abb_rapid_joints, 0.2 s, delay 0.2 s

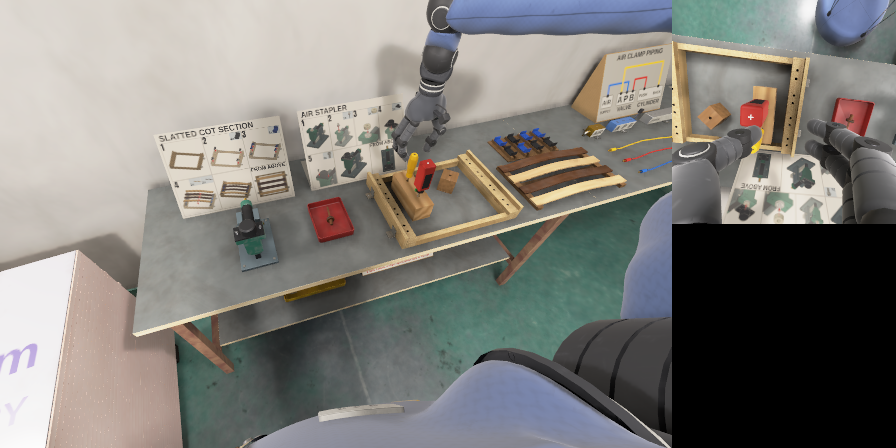R joints 110 55 -119 98 -76 10 36, 766 -467 295, 0 1 -100, -7 100 1, 57, tips 0 -41 176, 15 39 178, -15 39 178. Torso joints 843. Base. Head -17 51. Camera 130 -31 853, 60 -18 -78, -29 -96 0
MoveAbsJ [110.3,55.3,-119.3,97.6,-75.9,9.6,36.3], vmax, fine, tool0;
g_MoveTo 57.3;
Set_thumb [0.0,-40.6,176.4];
Set_index [15.2,39.1,178.0];
Set_middle [-15.2,39.4,178.1];
Set_torso [842.9];
Set_base [0.0,0.0,0.0];
Set_head [-16.7,50.9];

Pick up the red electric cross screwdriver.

MoveAbsJ [110.3,57.8,-121.6,93.6,-74.5,9.2,33.2], vmax, fine, tool0;
g_MoveTo 57.8;
Set_thumb [0.0,-40.0,176.4];
Set_index [15.2,39.3,178.0];
Set_middle [-15.2,38.9,178.0];
Set_torso [844.0];
Set_base [0.2,0.1,0.0];
